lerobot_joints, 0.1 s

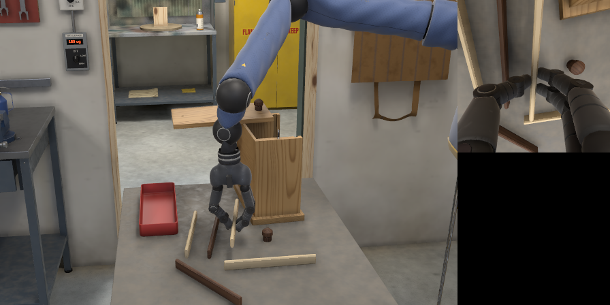R joints 101 10 -121 89 -61 14 -11, 774 50 64, -6 1 -100, -100 -1 6, 5, tips 0 -14 176, 15 13 178, -15 13 178. Torso joints 792. Base. Camera 668 1509 797, 8 -94 -34, -100 -8 -1
{"j1.pos": 100.7, "j2.pos": 9.6, "j3.pos": -121.3, "j4.pos": 89.2, "j5.pos": -60.9, "j6.pos": 14.0, "j7.pos": -10.9, "grip.pos": 3, "thumb_x.pos": 0.0, "thumb_y.pos": -14.0, "thumb_z.pos": 176.4, "index_x.pos": 15.2, "index_y.pos": 13.0, "index_z.pos": 178.0, "middle_x.pos": -15.2, "middle_y.pos": 13.1, "middle_z.pos": 178.2, "t1.pos": 792.3, "forward.pos": 0.0, "left.pos": 0.0, "turn_left.pos": 0.0}

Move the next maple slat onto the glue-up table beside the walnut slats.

{"j1.pos": 98.4, "j2.pos": 9.4, "j3.pos": -122.0, "j4.pos": 88.2, "j5.pos": -59.7, "j6.pos": 12.0, "j7.pos": -11.3, "grip.pos": 0, "thumb_x.pos": 0.0, "thumb_y.pos": 1.8, "thumb_z.pos": 169.2, "index_x.pos": 15.2, "index_y.pos": 1.9, "index_z.pos": 173.8, "middle_x.pos": -15.2, "middle_y.pos": 1.2, "middle_z.pos": 173.4, "t1.pos": 792.6, "forward.pos": 0.0, "left.pos": 0.0, "turn_left.pos": 0.0}
